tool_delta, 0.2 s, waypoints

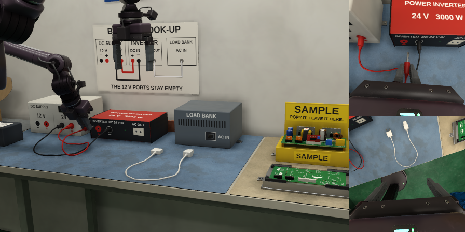R -123 125 1200, 0 100 0, 81 0 -59, 110. L -356 391 1556, 23 87 44, 89 -1 -45, 15. Base. Camera 468, -1 23 97, 100 4 0

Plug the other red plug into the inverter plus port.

R500500500 L504493522505500494486 B500500500
